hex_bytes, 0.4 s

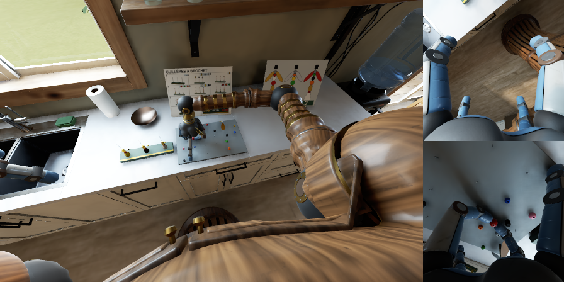R -111 733 484, 0 100 0, -100 0 4, 13, tips 0 -17 161, 135 0 167, 0 16 161, -137 0 165. L -411 265 41, 0 100 0, 90 0 44, 195, tips 0 110 179, 110 0 179, 0 -110 179, -110 0 179. Base. Camera 749, 0 84 54, 100 0 0

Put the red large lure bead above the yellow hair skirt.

8088096B1800800800FFF8008008007D0800821800800800874800848800800800800800800000800800800800800800800800800800800800800800800
